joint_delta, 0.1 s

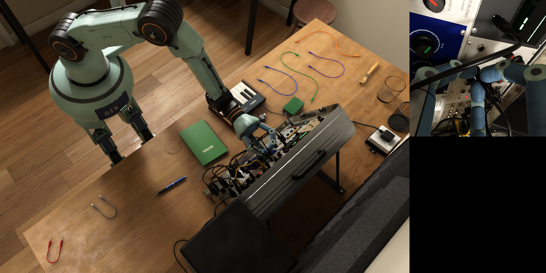R joints -31 54 98 38 -69 -8, 661 251 207, 99 -7 -9, 8 -15 99, 6, tips 0 -10 142, 10 5 133, -10 6 132. Torso joints 292. Base. Camera 880 -187 1099, -39 31 -87, 66 75 -3

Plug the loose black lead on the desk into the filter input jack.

R501501496500502499494t500502501i493498496m506497496 B500500500
